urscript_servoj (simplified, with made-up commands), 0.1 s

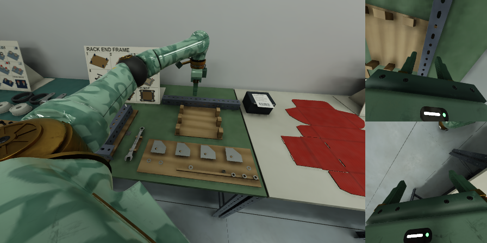R joints 41 121 -22 122 148 -99 47, 342 -458 207, 0 -1 -100, 0 100 -1, 110. L joints 100 42 -77 58 124 -121 2, 637 383 107, -1 0 -100, 81 58 -1, 48. Torso joints 220. Base. Head 42 46. Camera 179 54 449, 51 47 -72, 67 -74 0
right: servoj([0.7085, 2.1185, -0.3874, 2.1312, 2.5790, -1.7287, 0.8226])
right: rq_move(0)
left: servoj([1.7395, 0.7337, -1.3384, 1.0087, 2.1595, -2.1144, 0.0365])
left: rq_move(144)
set_torso([0.220])
set_base([0.000, 0.000, 0.0000])
set_head([0.7394, 0.7999])

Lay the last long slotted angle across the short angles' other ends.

right: servoj([0.7113, 2.1199, -0.3891, 2.1323, 2.5810, -1.7287, 0.8220])
left: servoj([1.7009, 0.6795, -1.3218, 0.9267, 2.0773, -2.0432, -0.0367])
set_head([0.7367, 0.7995])
